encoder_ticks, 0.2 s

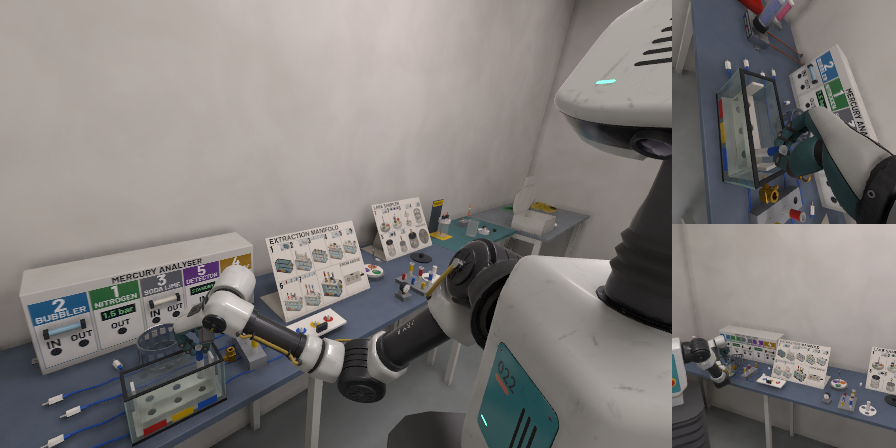R joints 23 19 98 6 -83 -2, 535 -386 150, -1 -23 -97, 100 -5 0, 8, tips 15 33 124, 24 55 126, 6 57 125, -10 43 56, -22 42 51. Torso joints 441. Base. Camera 247 202 685, -2 -95 -33, -100 0 7
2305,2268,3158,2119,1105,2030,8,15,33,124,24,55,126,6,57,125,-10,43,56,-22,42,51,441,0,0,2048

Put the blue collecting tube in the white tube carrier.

2303,2266,3154,2117,1113,2031,0,16,45,120,22,49,124,6,52,123,-10,43,55,-21,41,51,441,0,0,2048
